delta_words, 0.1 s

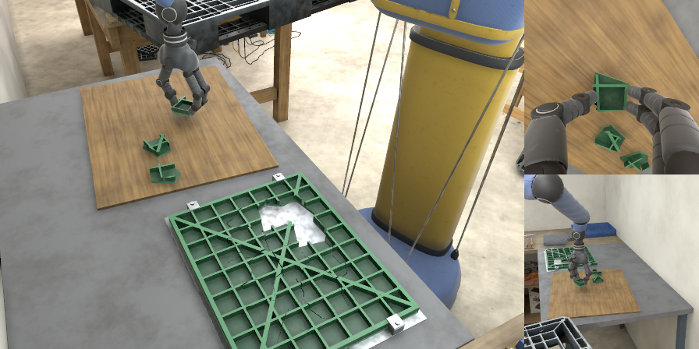R -218 684 1106, 1 100 0, 89 0 -46, 46, tips 0 -35 176, 15 34 178, -15 34 178. Base. Camera 754, 0 65 76, 100 0 0

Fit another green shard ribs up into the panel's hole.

R right 1 up 3 near 2 ccw 1 close 15t500510498i500492498m500491498 B500500500
